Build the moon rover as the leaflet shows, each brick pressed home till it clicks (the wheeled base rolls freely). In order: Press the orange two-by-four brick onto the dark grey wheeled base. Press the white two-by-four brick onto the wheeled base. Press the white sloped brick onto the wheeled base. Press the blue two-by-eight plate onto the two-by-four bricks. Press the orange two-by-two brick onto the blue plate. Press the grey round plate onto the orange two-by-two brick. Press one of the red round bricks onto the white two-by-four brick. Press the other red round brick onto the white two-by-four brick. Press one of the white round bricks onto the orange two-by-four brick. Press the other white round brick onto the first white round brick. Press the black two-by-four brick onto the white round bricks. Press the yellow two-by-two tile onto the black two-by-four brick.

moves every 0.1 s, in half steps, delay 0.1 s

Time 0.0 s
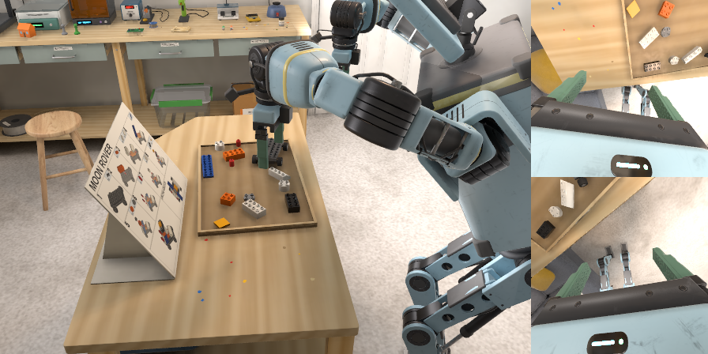C533 R550643585500600500531500595110e591600648 L498641492500600500531500595110e541586429

hold
B500500503
B500500511
B500500523
B500500535
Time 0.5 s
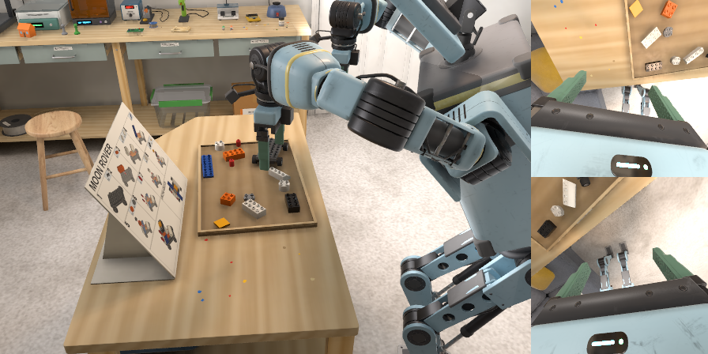C533 R548643583500600500528500596110e590600648 L498641489500600499529500596110e542586427

B500500545
B500500553
B500500561
B500500568
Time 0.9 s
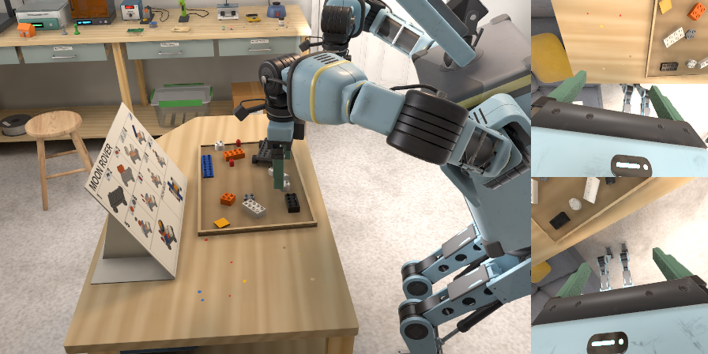C533 R540643569500600500514500599110e574600640 L505641469501600500515500599110e555586416

B500500573
B500500576
B500500578
B500500578
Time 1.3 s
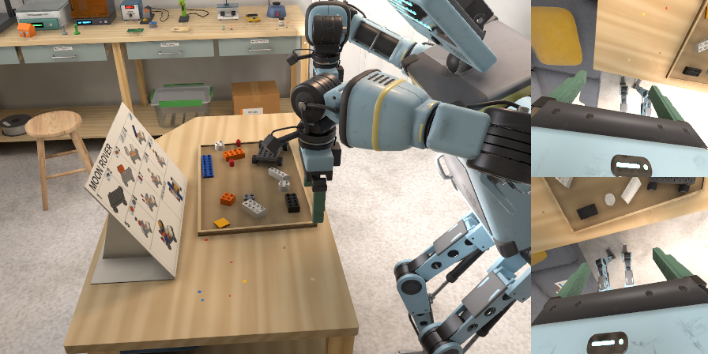C533 R532643546500600500492500600110e549600624 L520641441501600500492500600110e580586400

B500500576
B500500572
B500500567
B500500560
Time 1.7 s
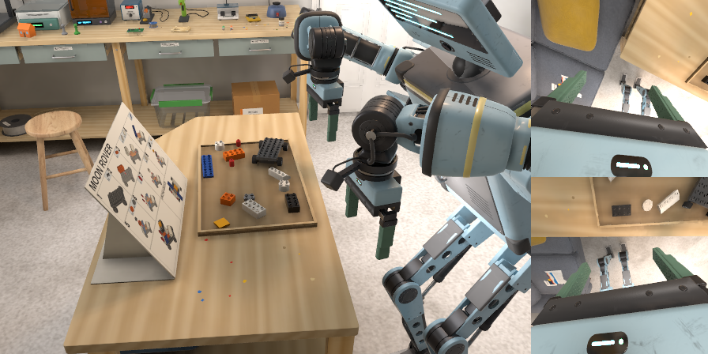C533 R529643522500600500470500595110e528600601 L541641416501600500470500595110e610586390

B500500552
B500500542
B500500532
B500500521
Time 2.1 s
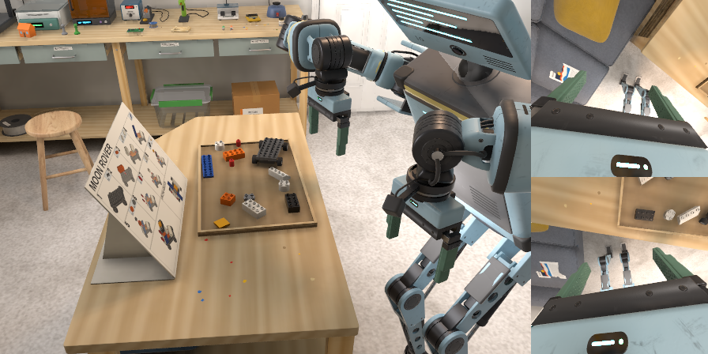C533 R530643506500600500456500590110e517600582 L558641403500600500456500590110e631586388

B500500509
hold
hold
hold
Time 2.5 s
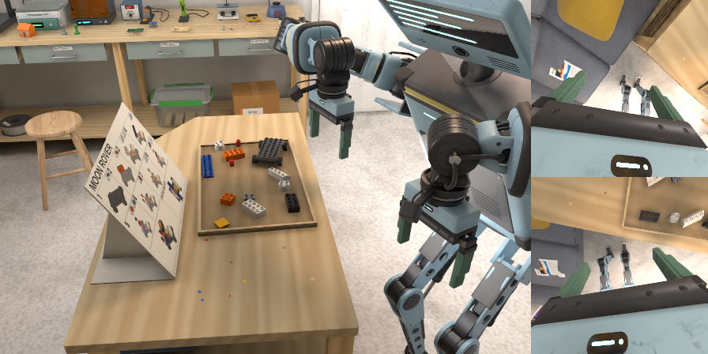C533 R531643503500600500454500589110e515600577 L561641401501600500454500589110e636586388

hold
R488494517500508500463
R475490536500520500500
R458492560500532500500
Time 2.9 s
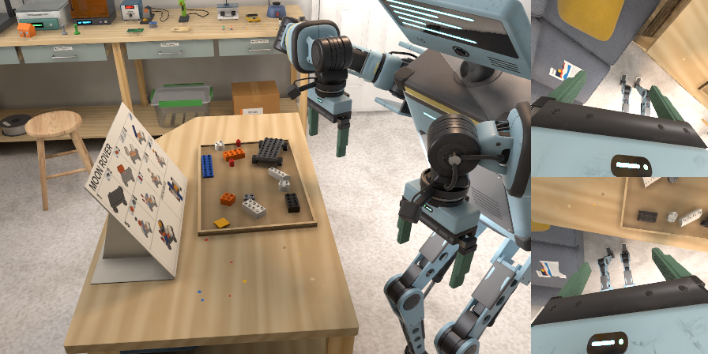C533 R528642507500600500460500592093e515601582 L561641401501600500454500589110e636586388

R445498580500542500500
R437502590500548500500e520518592
R434504594500548500500e526518592
R434506594500548500500e528522582
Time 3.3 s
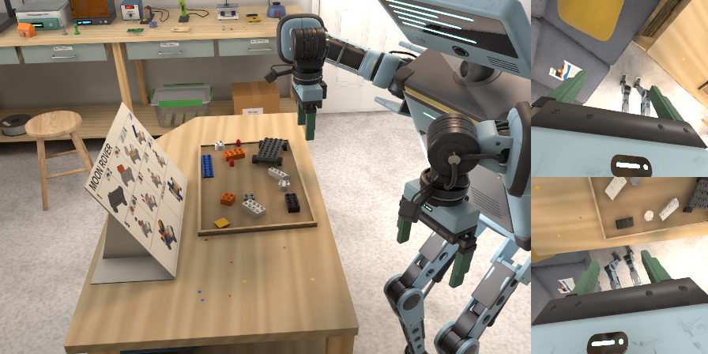C533 R515642526500600500493500600073e519605600 L560641401501600500454500589110e636586388

R434510594500550500500e530526577
R434512594500550500500
R436516593503550501500
R436520593503550501500
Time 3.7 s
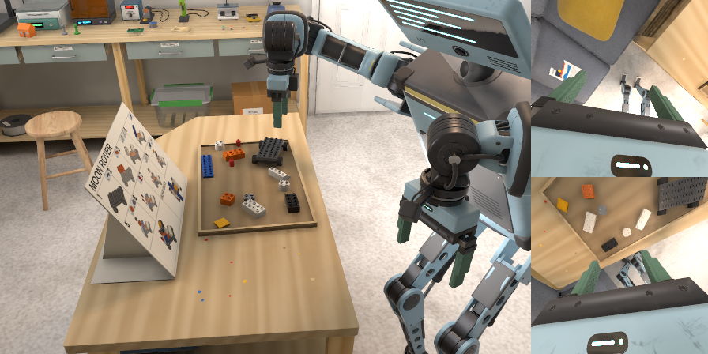C533 R503644544500600499526501597073e524609613 L561641401501600500454500589110e636586388

R435524591500548500500
R437528590500548500500
R438534587500548500500
R438542587501546502500e522518527
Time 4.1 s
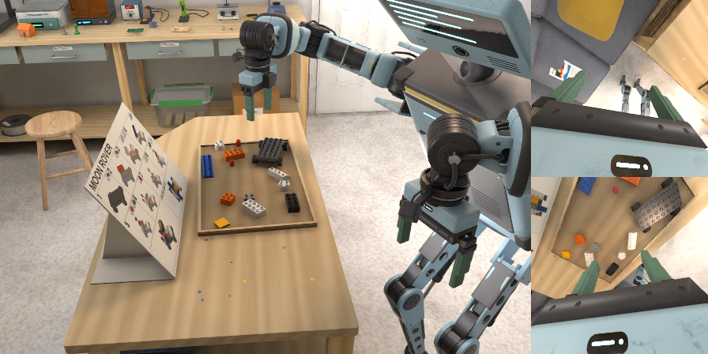C533 R489650564501600500559500581073e530616623 L561641401501600500454500589110e636586388

R440550584501544502500e520514524
R444558578500542500500
R448568572500540500500
R452582563501534502500
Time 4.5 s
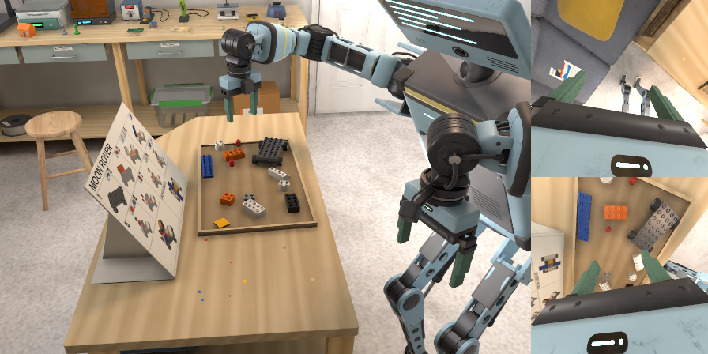C533 R475664584501600500584499554073e535621629 L561641401501600500454500589110e636586388

R461592552501528502500
R473596535501520502500
R484592521501512502500
R491570509
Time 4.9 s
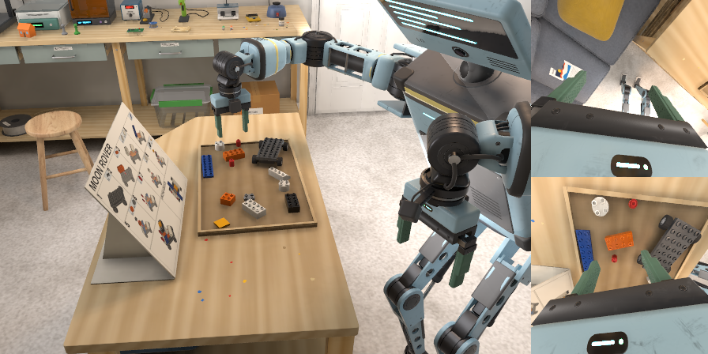C533 R469684592500600500592499539073e535626630 L561641401501600500454500589110e636586388

R495546503
R497522499498500501500
hold
hold
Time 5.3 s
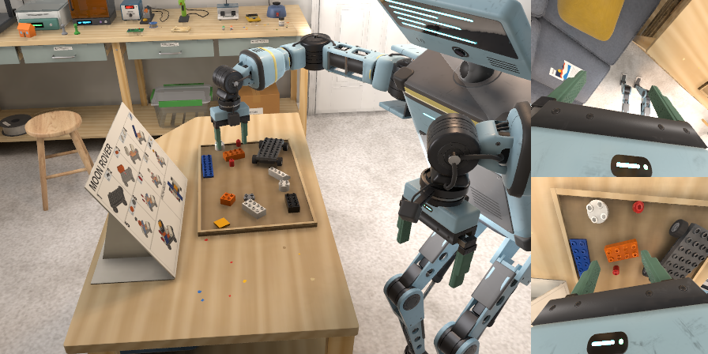C533 R468690593500600500592500539073e535627630 L561641401501600500454500589110e636586388

R505512502
R507528505
R504542505
R503546501
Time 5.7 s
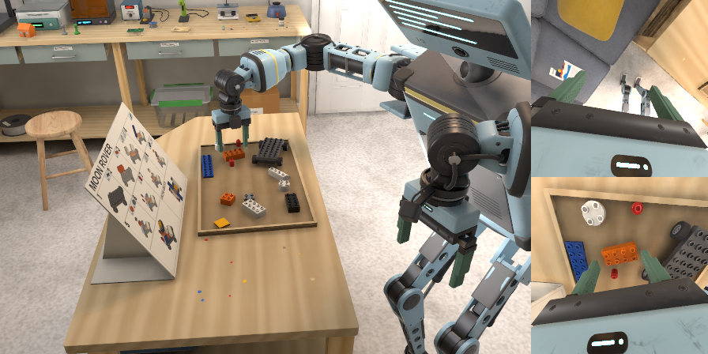C533 R469695594500600500592500539073e536628630 L561641401501600500454500589110e636586388

R499532498
R499514498e496494497
R500504500
hold
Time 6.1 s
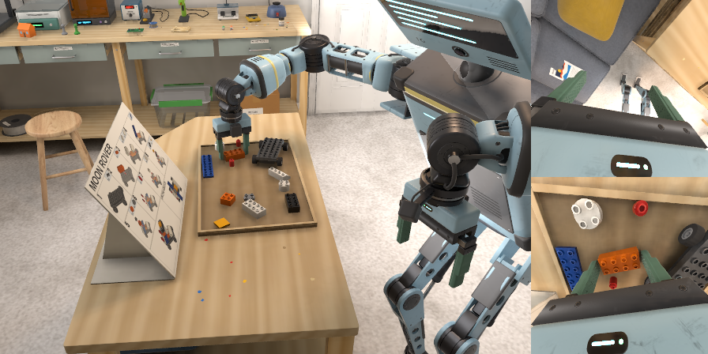C533 R469700593500600500592500539073e535629629 L560641401501600500454500589110e636586388

hold
R500500500500500500480
hold
hold
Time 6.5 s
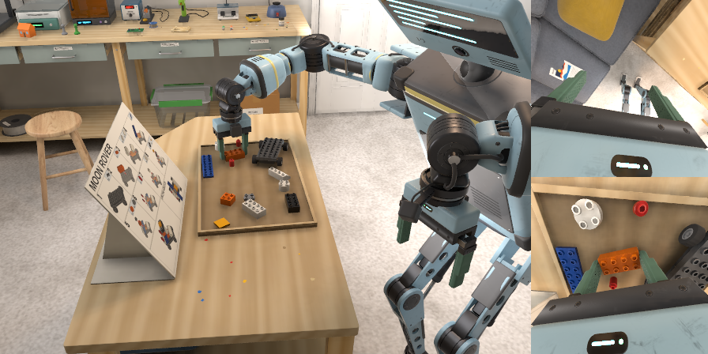C533 R469700594500600500592500539063e535628629 L561641401501600500454500589110e636586388

hold
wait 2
R503478501
R509456500500494500500
R527446500501474502500
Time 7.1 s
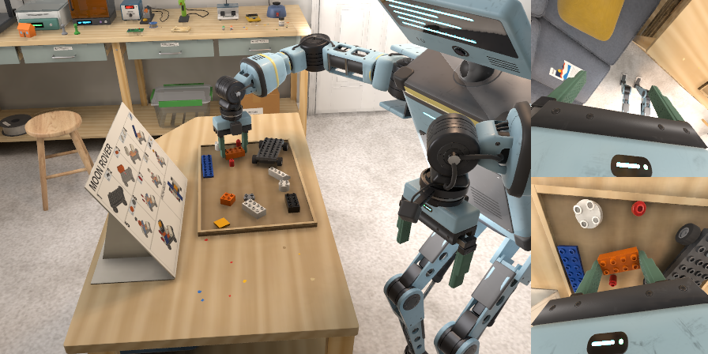C533 R469697594500600500592500540063e535628630 L560641401501600500454500589110e636586388

R549450501502454499500
R561466502502444499500
R565484502500440500500
R565496502499440498500
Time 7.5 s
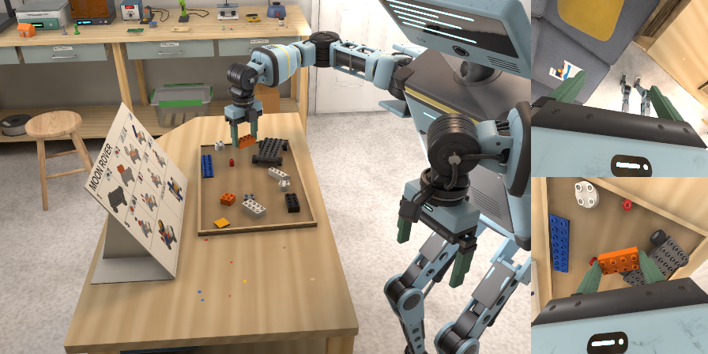C533 R482688594499600500569500573063e545628638 L561641401501600500454500589110e636586388

R563500503499442498500
R554500501500448500500
R545502501500458500500
R534504501501468497500
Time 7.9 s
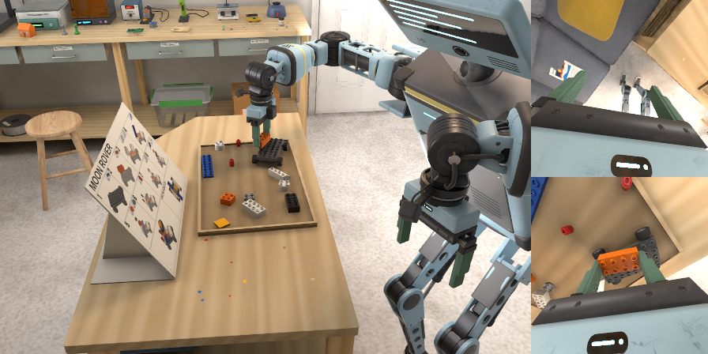C533 R494688594499600500536500593063e553629643 L561641401501600500454500589110e636586388

R527504500501476497500
R518508500500484500500
R512510501500488500500
R507508501
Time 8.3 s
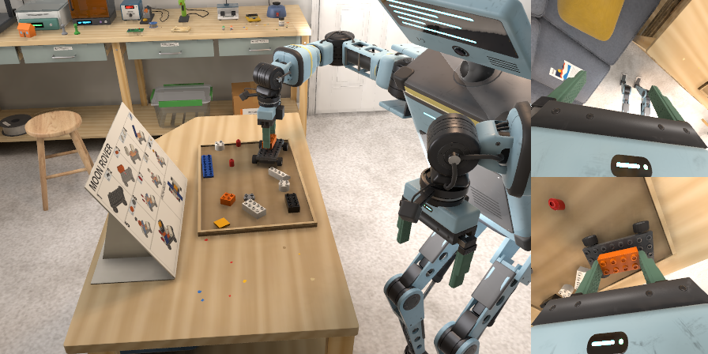C533 R498689594500600500523500597063e556630644 L561641401501600500454500589110e636586388

hold
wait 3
R499502498
R498504496
R499506498
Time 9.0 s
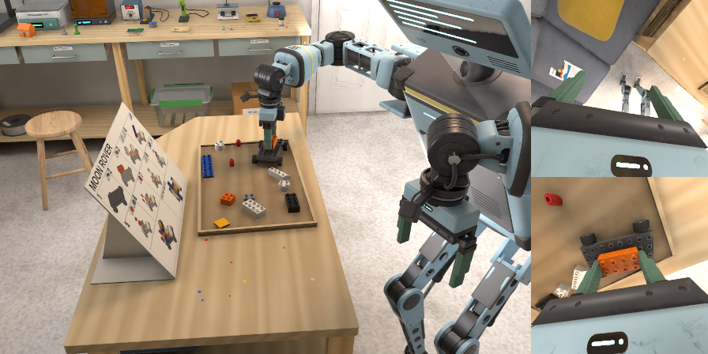C533 R499690594500600500522500598063e556630645 L561641401501600500454500589110e636586388

R500508500
R500516500
R500524500
R501530502
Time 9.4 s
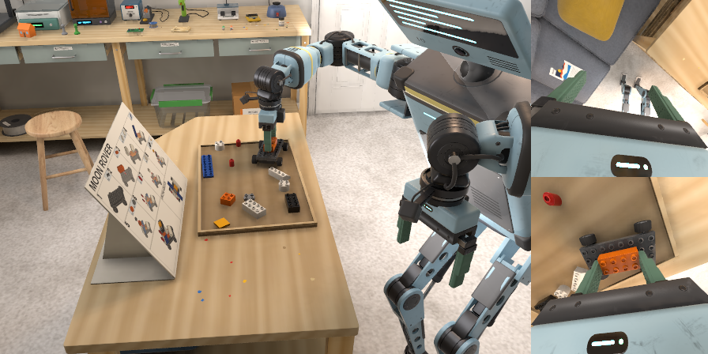C533 R498691594500600500522500598063e556630644 L561641401501600500454500589110e636586388

R502536504
R502532504
R502528504
R502516504
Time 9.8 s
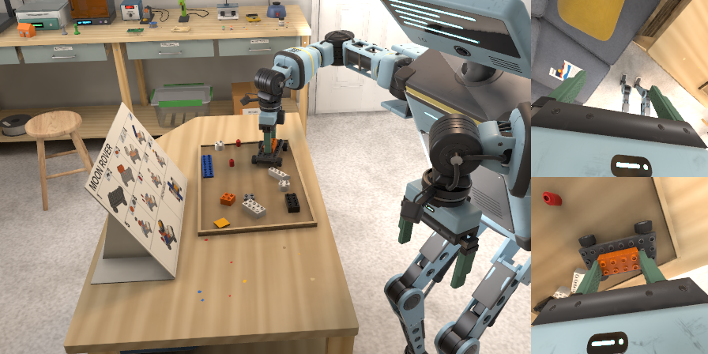C533 R498692593499600500522500598063e555629644 L561642401500600500454500589110e636586388

R503502505
R502500504
hold
hold
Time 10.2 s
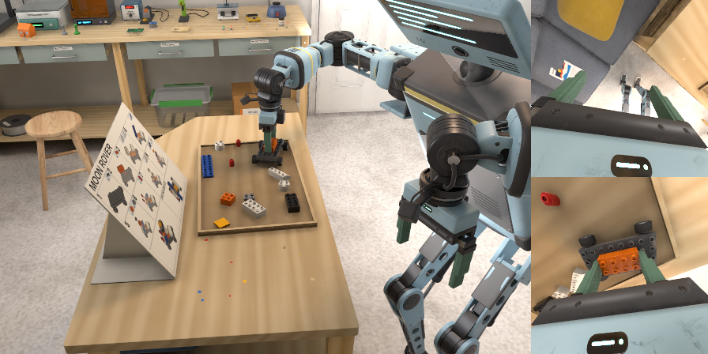C533 R498692594500600500522500598063e556630644 L560641401501600500454500589110e636586388

hold
hold
hold
hold
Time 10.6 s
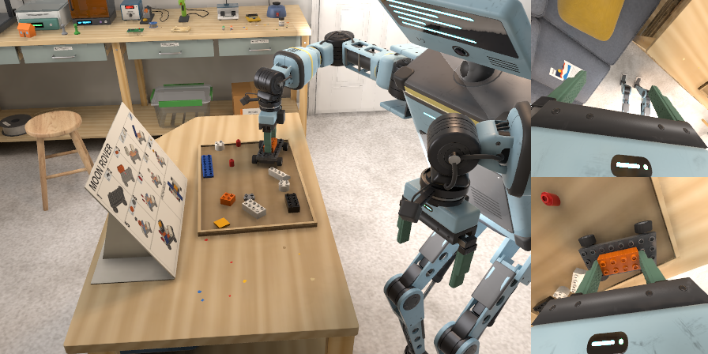C533 R498692594500600500522500598063e556630644 L561641401501600500454500589110e636586388

hold
R500500500500500500510
R500500500500500500507
hold
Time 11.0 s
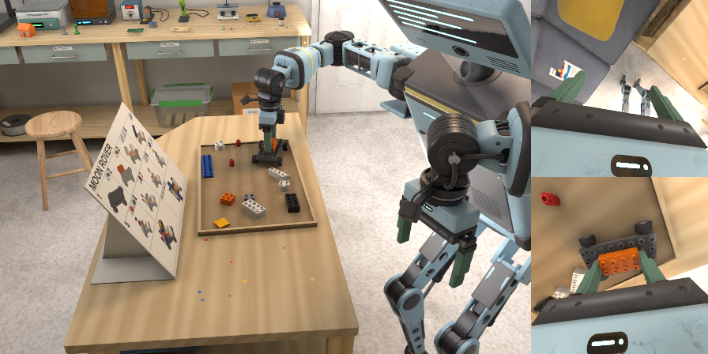C533 R498692594500600500522500598070e556630644 L561641401501600500454500589110e636586388

hold
hold
hold
R502478499
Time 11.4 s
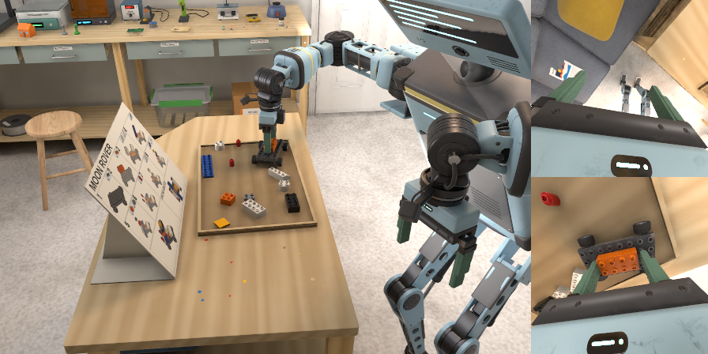C533 R498692594500600500522500598070e556630644 L561641401501600500454500589110e636586388

R501458493500506500500
R495462467499528498500
R489476441499550498503
R485488427500562500500
